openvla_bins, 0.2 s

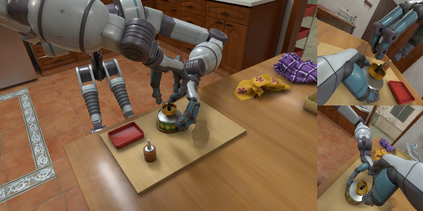R 35 -39 782, 6 82 57, 78 -40 49, 66, tips 21 15 153, 34 101 154, 9 101 154. L 46 40 852, -70 71 -11, -55 -44 71, 84, tips 22 -7 153, 30 -111 154, 6 -112 155. Base. Camera 1388, -7 -82 -57

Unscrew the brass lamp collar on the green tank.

127 137 137 129 143 139 142 128 128 128 128 128 128 128 128 128 128 128 128 128 128 128 148 128 128 128 128 128 128 128 128 128 128 128 128
